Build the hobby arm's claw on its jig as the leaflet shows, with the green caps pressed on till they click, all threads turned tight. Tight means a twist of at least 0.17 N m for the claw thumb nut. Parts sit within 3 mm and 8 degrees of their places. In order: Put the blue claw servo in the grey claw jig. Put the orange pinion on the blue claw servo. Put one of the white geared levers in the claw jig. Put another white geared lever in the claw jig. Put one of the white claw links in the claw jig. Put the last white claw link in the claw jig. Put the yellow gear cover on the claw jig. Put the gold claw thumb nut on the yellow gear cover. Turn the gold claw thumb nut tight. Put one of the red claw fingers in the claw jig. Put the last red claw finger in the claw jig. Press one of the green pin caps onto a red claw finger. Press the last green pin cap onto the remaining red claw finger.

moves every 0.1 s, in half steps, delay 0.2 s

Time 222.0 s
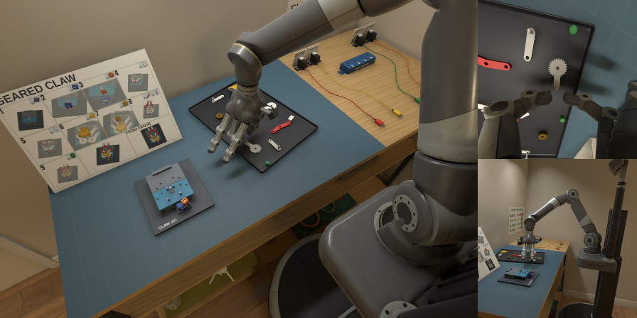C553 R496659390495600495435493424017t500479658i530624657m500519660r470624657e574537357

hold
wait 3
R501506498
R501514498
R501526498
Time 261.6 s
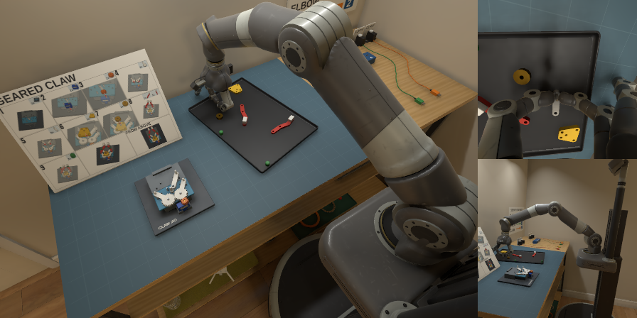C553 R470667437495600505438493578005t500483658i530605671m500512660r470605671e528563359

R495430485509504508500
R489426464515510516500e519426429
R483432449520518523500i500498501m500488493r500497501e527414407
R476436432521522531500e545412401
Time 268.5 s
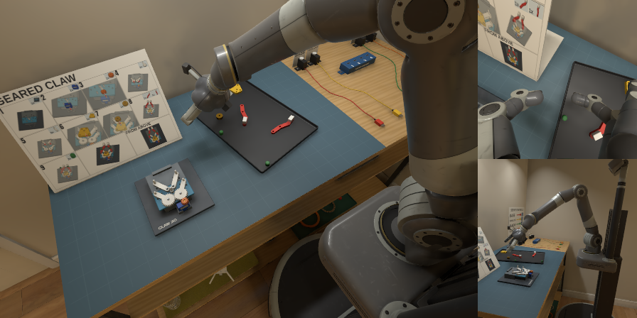C553 R460643406455582536556495583047t500464658i530624657m500534661r470624657e548530323

R551500612501510490500
R548498610492510482500
R542500602483508477500
R537504589478506476500e463558571
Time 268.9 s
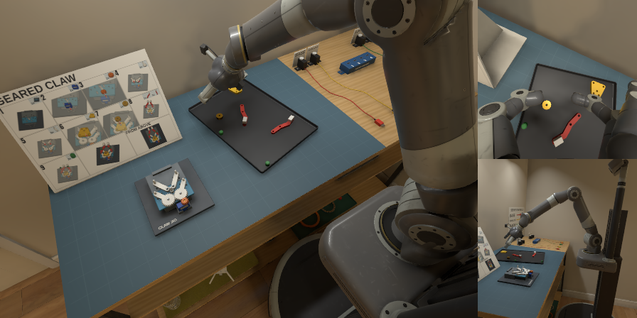C553 R471643431462583541562490578047t500464658i530624657m500534661r470624657e545534333

R533506581477506478500e467568579
R528518572477506481500e468578581
R523534559477504481500e472588582
R520544551479504482500
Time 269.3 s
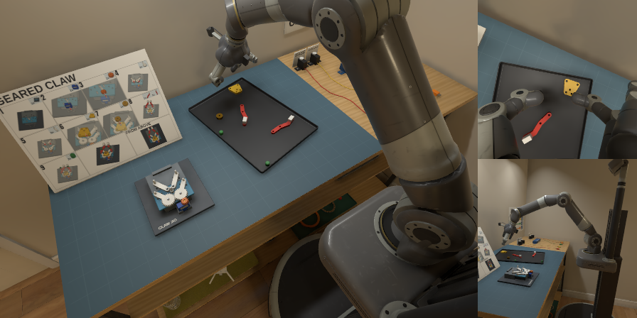C553 R480643452480594529564491576047t500464658i530624657m500534661r470624657e537547349

R513554534483504489500
R506556518491502495500
R502538507
R502520501500500500500
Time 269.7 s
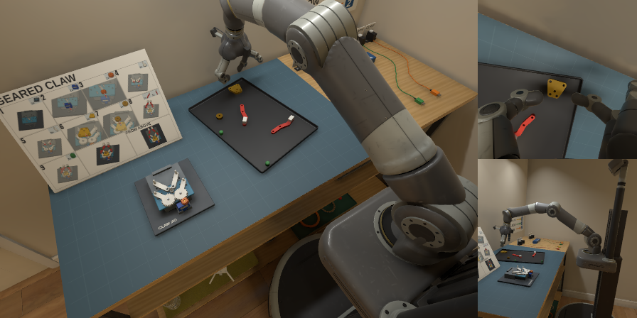C553 R485653463493599513566494575047t500464658i530624657m500534661r470624657e532567366

hold
hold
hold
hold
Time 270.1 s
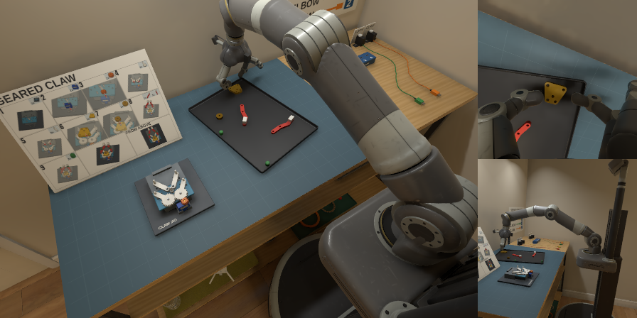C553 R485659463494599512566495575047t500464658i530624657m500534661r470624657e531571368

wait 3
R500506500
R498514499
R500526497
R501534498500498500500t500503500m500496500
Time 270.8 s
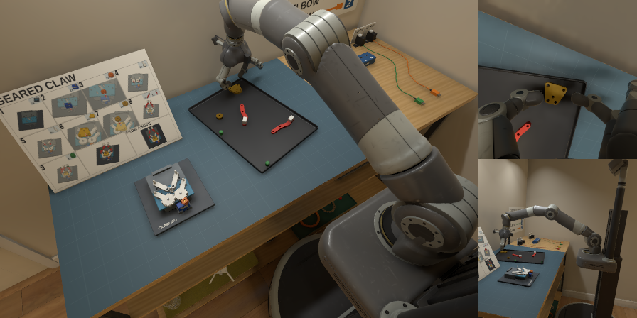C553 R485660463494599512566495575047t500464658i530624657m500534661r470624657e531571368

R500530500t500504500m500495500
R500520500
Rt500506500m500494500
Rt500501500m500499500
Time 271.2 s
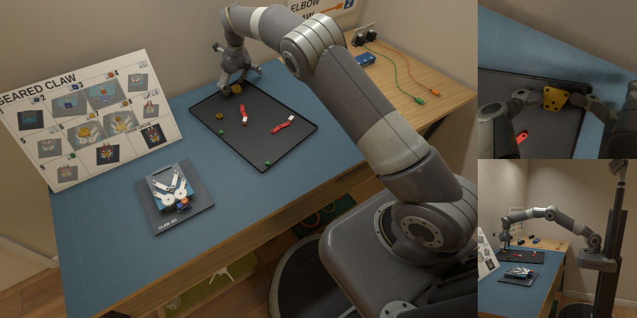C553 R485666463494599512565495576041t500466658i530624657m500531660r470624657e530573368

Rt500503499i500498502m500494498r500498502
Ri500494505m500494497r500496504
Rt500504498r500495504
Ri500495504r500493506
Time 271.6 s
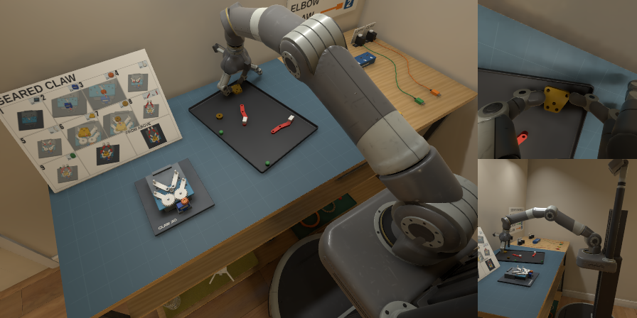C553 R485667463494599512565495576039t500467658i530624658m500530661r470624657e530573368

R500502500i500494505m500493498r500492506
Ri500493505m500492497r500493505
Rt500505498i500493505m500491497r500492506
Rr500492505
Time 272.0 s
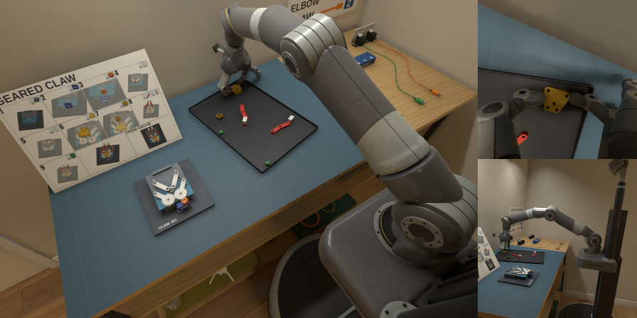C553 R485667463494599512565495576039t500468658i530617664m500530660r470616664e530573368

Rt500506498i500494504m500490496r500492505
Ri500493504m500489496r500493504
R500500500t500507498i500493504m500488496r500493504
R500492500i500493504m500487495r500493504
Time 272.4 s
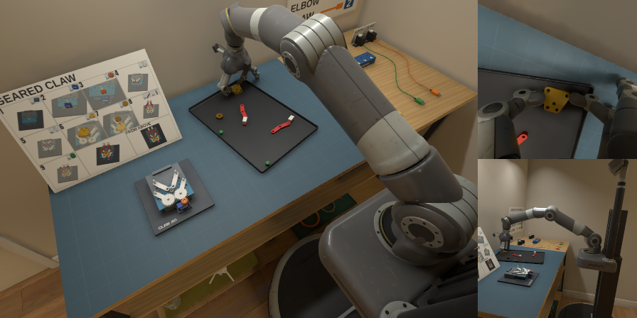C553 R485667463494599512565495576039t500468658i530610669m500530660r470607670e530573368

R498478499t500508497i500492504r500493504
R498452493503496503500i500493504r500494503
R497434485509490505500t500507497i500494503m500489496r500495502
R493432471518480507500t500505498i500495502m500493497r500496502
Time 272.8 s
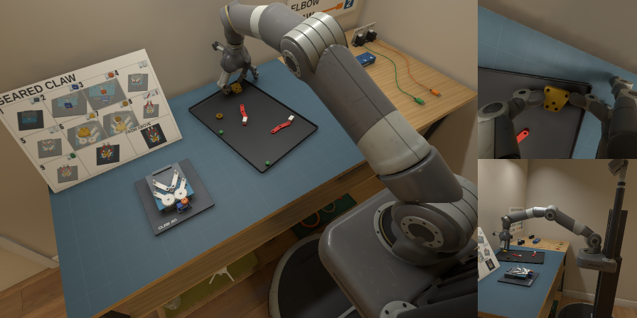C553 R485663463494599512565495576039t500467658i530600674m500530660r470599674e531572368

R489444454522472508500t500504498i500498501m500494498r500498501
R486454443526466509500t500505498m500492497e528408421
R483472433530458508500t500506498m500491497
R481486423535452506500t500507497i500499500m500490496
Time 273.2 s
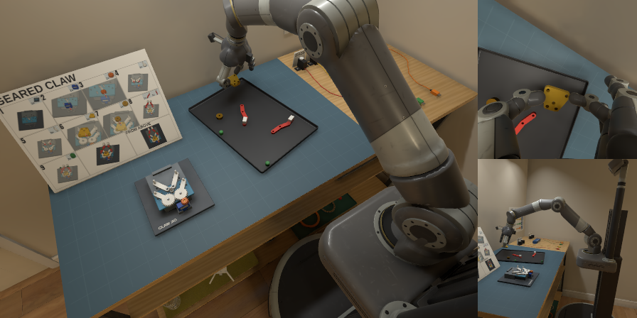C553 R483650455484596524551487585039t500467658i530596676m500530660r470595676e535555357

R477494412537448503500m500488496
R475498400538440498500t500508497m500487495
R470500393535436493500
R469500392527436484500r500499500
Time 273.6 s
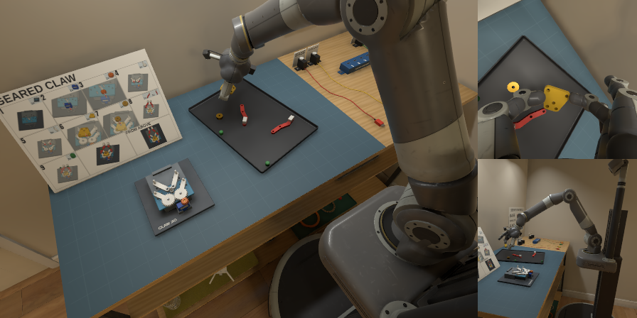C553 R478646437468586540517463592039t500468658i530595676m500530660r470595676e545537340

R466500392522436477500
R466502392521434476500
R467502393521434476500
R469500395523436480500
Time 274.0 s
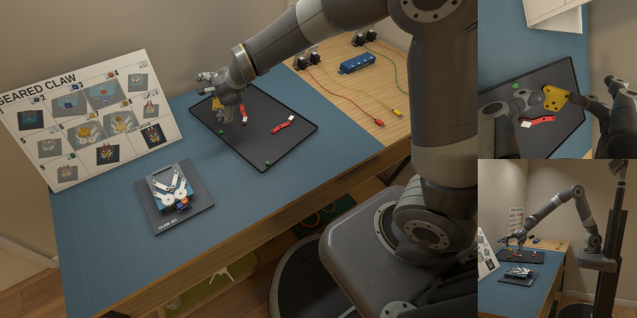C553 R470646413458582540466446577039t500467658i530595676m500530660r470594676e554530331

R466500392523436480500
R466500392523434480500
R466498392523434480500
R467500393521434481500
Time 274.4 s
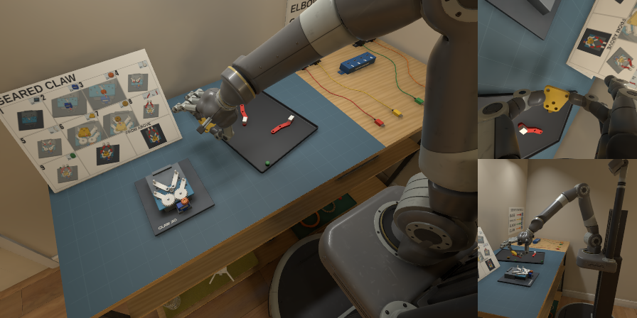C553 R463646388453582532426444537039t500467658i530595676m500530660r470594676e558526324

R466498392518434479500
R466500395510432469500
R464498401503432460500e472512518
R466498413494438455500
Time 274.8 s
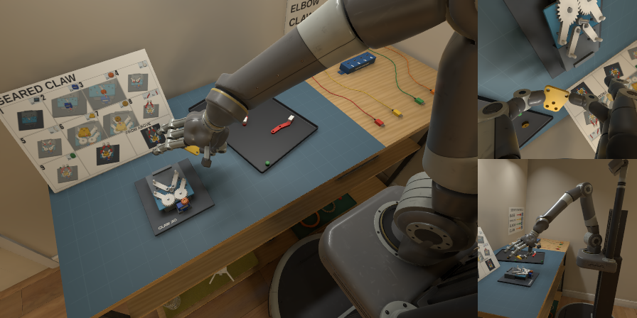C553 R456646364453586521412456485039t500467658i530595676m500530660r470594676e560525320

R466500416488442456500
R470504430484448454500
R474506438481454455500
R478512452481464463500
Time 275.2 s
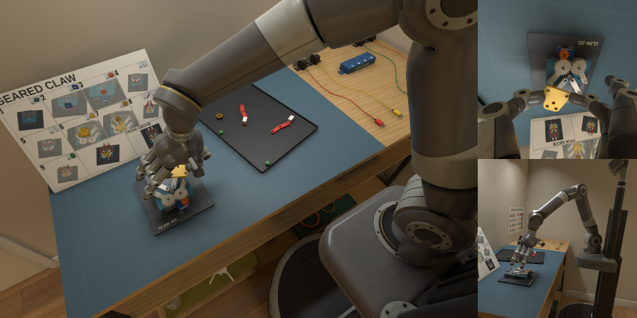C553 R450646344479598501419483444039t500467658i530595676m500530660r470594676e551529325

R486516473487480476500
R495514488492492488500
R498508496
R500504500498502499500
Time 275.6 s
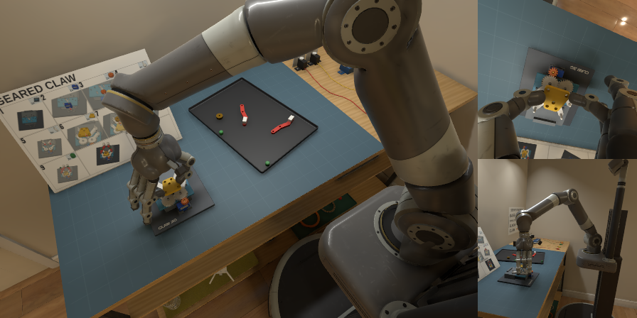C553 R446649335504599489432495427039t500467658i530595676m500530660r470594676e535540332

hold
hold
hold
hold
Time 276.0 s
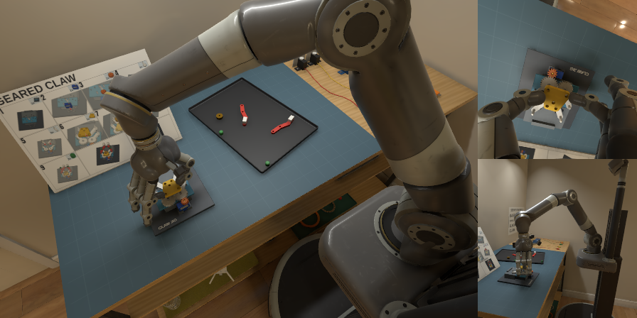C553 R446650334505599488431495428039t500467658i530595676m500530660r470594676e533542333

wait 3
R500500500502498501500
R498502499506498502500
R500502497509498505500
R501504498510496506500
R502506501509496505500
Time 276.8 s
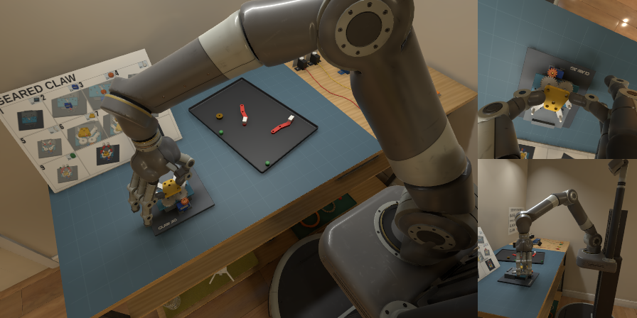C553 R446650334504599491432496427039t500467658i530595676m500530660r470594676e533541332

R500508500
R500510500
R500510500
R500510500
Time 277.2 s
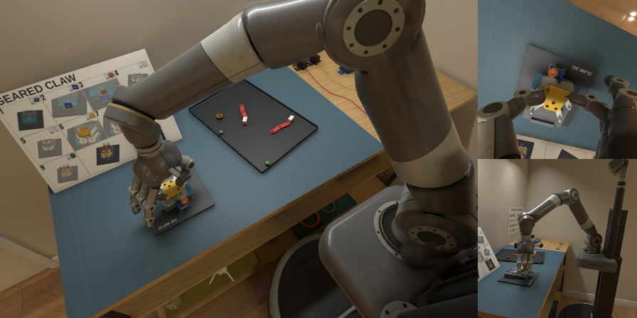C553 R446652334501600496434497425039t500467658i530595676m500530660r470594676e534540330

R500510500
R500510500
R500510500
R500508500
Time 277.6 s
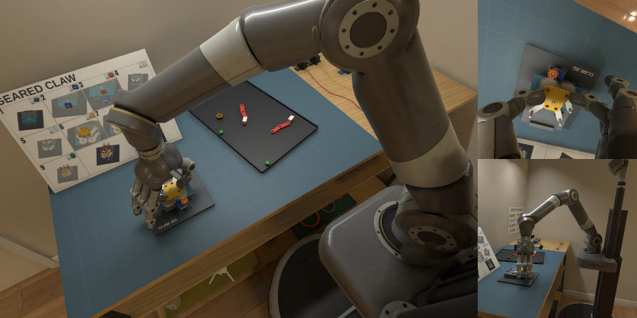C553 R446654334501600496434497425039t500467658i530595676m500530660r470594676e533540331

R500504500
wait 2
Rt500504498m500494498
R500500500t500500501m500499500
Rt500498500m500502500
Rt500497500m500503500
Rt500496500m500504500
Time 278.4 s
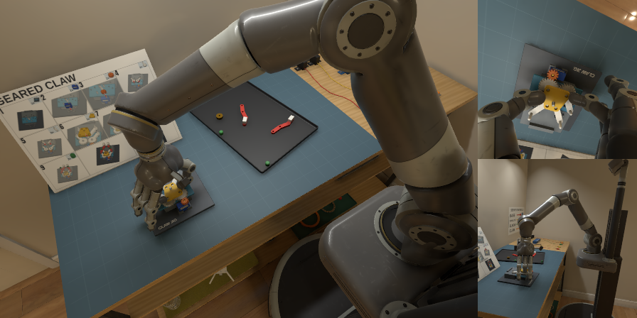C553 R446655334501600496434497425039t500467659i530595676m500530661r470594676e533541331

Ri500511494r500511494
R500496500t500499500i500520489r500520489
R500488500i500520488
R502478501t500503499i500521485m500495499r500522485
R503456505502500504500t500509499m500496499
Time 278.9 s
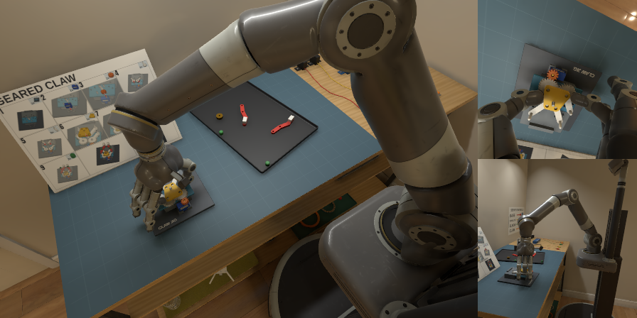C553 R446655334501600496434497425046t500464659i530604672m500534661r470603672e533541331

R507438514504500514500i500509493m500494499
R515442534511498528500t500506500m500495500
R524458558517498541500t500503500m500495500
R528478572522498545500t500500499i500499501m500498499r500499501
